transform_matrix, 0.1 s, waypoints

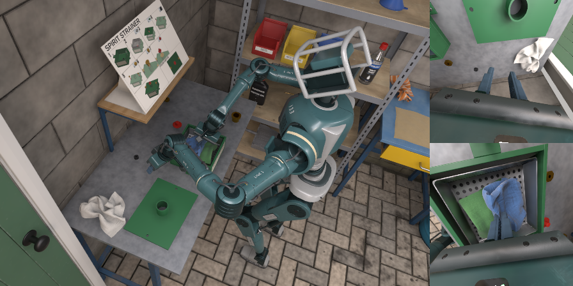R 449 158 91, 29 5 -96, 94 16 29, 3. L 494 444 194, 41 14 -90, 13 97 21, 32. Base. Camera -6 985 1228, 27 -59 -76, -86 -51 9
right matrix: -0.168 0.943 0.286 0.449 0.986 0.160 0.052 0.158 0.004 0.291 -0.957 0.091; gripper: 0.003
left matrix: -0.903 0.134 0.408 0.494 0.208 0.968 0.143 0.444 -0.375 0.214 -0.902 0.194; gripper: 0.032
base: 0.000 0.000 0.000

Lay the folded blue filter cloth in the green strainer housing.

right matrix: -0.167 0.950 0.262 0.429 0.986 0.161 0.047 0.155 0.003 0.266 -0.964 0.070; gripper: 0.005
left matrix: -0.902 0.139 0.408 0.493 0.210 0.968 0.135 0.444 -0.376 0.207 -0.903 0.194
